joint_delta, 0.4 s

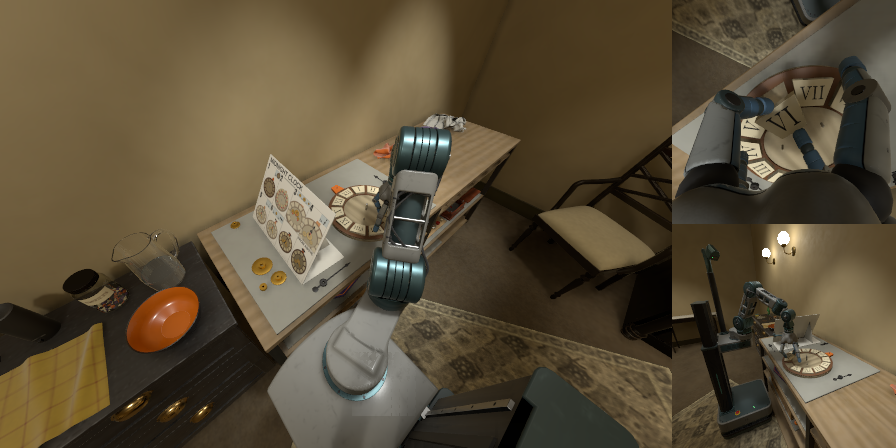R joints 73 -21 24 105 -1 52 -65, 346 -461 919, 0 1 -100, 97 22 0, 44, tips 0 -31 156, 97 0 156, 0 32 157, -98 0 155. Torso joints 590. Base. Head -41 48. Camera 0 111 1566, 51 -43 -74, -65 -76 0

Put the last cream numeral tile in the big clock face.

R506508549498507447486485t500505498m500490497r500500500 B500500500
